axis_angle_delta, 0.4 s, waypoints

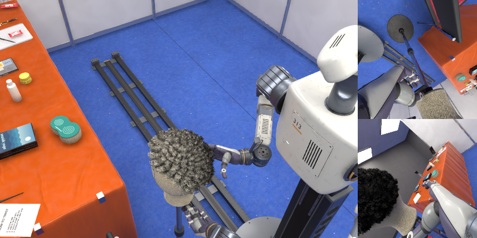R 316 -231 1028, 98 21 0, 21 -98 0, 96, tips 15 -37 106, 21 130 107, 4 130 108, -13 131 105, -30 123 86. L 448 -131 955, 5 -100 0, -1 0 100, 17, tips 15 -31 124, 21 -63 125, 4 -63 125, -12 -64 122, -28 -66 109. Base. Camera 755 387 2113, -31 -59 -74, -88 48 -1

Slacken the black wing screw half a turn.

right position: 0.0 0.0 0.0; rotation: 0.37 0.93 0.07 0.2; thumb: 0.0 0.0 0.0; index: 0.0 0.0 0.0; middle: 0.0 0.0 0.0; ring: 0.0 0.0 0.0; little: 0.0 0.1 -0.2
left position: -0.1 -0.5 -0.1; rotation: 0.34 0.63 0.70 0.7; gripper: 0.1; thumb: 0.0 -0.8 0.0; index: 0.0 0.9 0.0; middle: 0.0 1.0 0.0; ring: 0.0 0.9 0.0; little: 0.0 0.9 0.0
base: 0.0 0.0 0.0
